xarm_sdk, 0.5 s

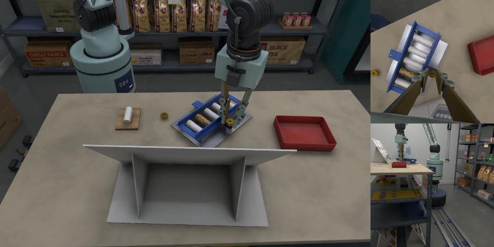R 801 -160 922, 0 0 -100, 100 7 0, 27. Base. Camera 997 -743 1495, -38 59 -71, 84 55 1
arm.set_servo_cartesian([801.1, -159.5, 922.1, 180.0, 0.2, 94.1])
arm.set_gripper_position(128)
base.move(0.0, 0.0, 0.0)

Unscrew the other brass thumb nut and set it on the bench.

arm.set_servo_cartesian([801.1, -159.4, 921.0, 180.0, 0.1, 141.3])
arm.set_gripper_position(101)
